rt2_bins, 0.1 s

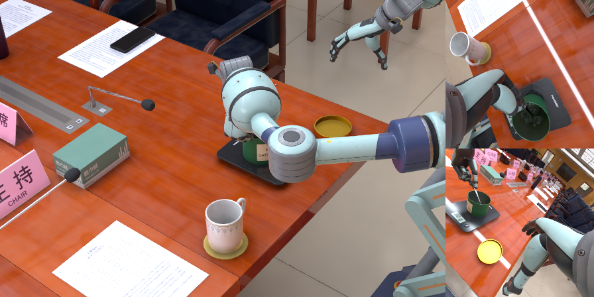R 465 -74 965, -1 0 -100, 97 26 -1, 96, tips 15 -21 117, 21 115 119, 4 116 120, -13 115 117. L 595 248 883, 7 -64 -76, 14 -75 65, 0, tips 16 -41 123, 17 -53 125, 7 -45 63, -10 -44 56. Camera -331 1417 2041, 51 -59 -63, -78 -62 -5

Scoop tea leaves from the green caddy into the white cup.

0 128 128 128 128 128 128 0 128 128 128 128 128 128 128 128 128 128 128 128 128 135 127 105 128 128 254 128 128 128 128 128 128 128 128 128 128 128 128
